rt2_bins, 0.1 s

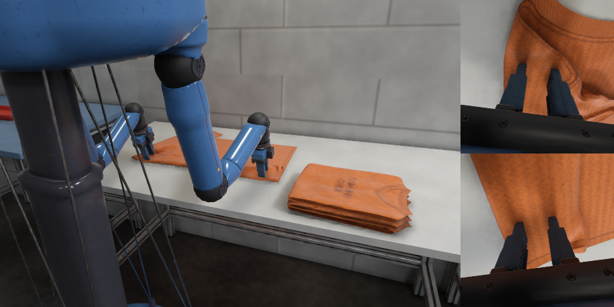R 523 -282 23, 27 0 -96, 96 0 27, 30. L 519 247 22, 26 0 -97, 97 1 26, 29. Base. Camera -589 -615 599, 85 36 -40, 38 -93 -3

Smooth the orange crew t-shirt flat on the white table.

0 124 128 128 128 128 128 173 124 128 128 128 128 128 174 128 128 128
